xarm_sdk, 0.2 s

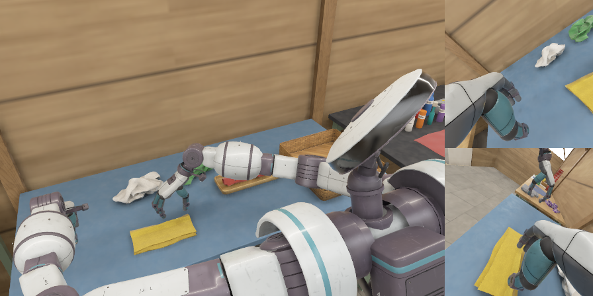R 732 318 916, -1 -1 -100, 4 100 -1, 70, tips 21 13 153, 30 103 155, 6 103 154. L 716 691 972, 1 0 -100, -100 0 -1, 59, tips 21 -18 153, 30 -98 155, 6 -98 155. Base. Camera -343 499 1898, 78 -29 -55, -38 -93 -4
right.set_servo_cartesian([732.2, 318.4, 915.7, -179.3, -0.3, 177.7])
right.set_gripper_position(500)
right.move_thumb(21.1, 12.7, 153.4)
right.move_index(30.1, 102.7, 154.6)
right.move_middle(5.6, 103.4, 154.3)
left.set_servo_cartesian([715.8, 690.7, 972.1, -179.7, -0.2, -89.8])
left.set_gripper_position(424)
left.move_thumb(21.3, -18.3, 153.3)
left.move_index(29.8, -97.9, 154.6)
left.move_middle(5.9, -98.2, 154.8)
base.move(0.0, 0.0, 0.0)

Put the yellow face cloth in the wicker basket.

right.set_servo_cartesian([733.6, 347.9, 886.4, -179.4, -0.1, 183.4])
right.set_gripper_position(501)
right.move_thumb(21.3, 13.2, 153.4)
right.move_middle(5.6, 102.9, 154.4)
left.set_servo_cartesian([715.9, 697.7, 972.4, -179.7, -0.1, -89.8])
left.set_gripper_position(427)
left.move_thumb(21.4, -18.0, 153.3)
left.move_index(29.8, -98.1, 154.6)
left.move_middle(5.9, -97.9, 154.8)
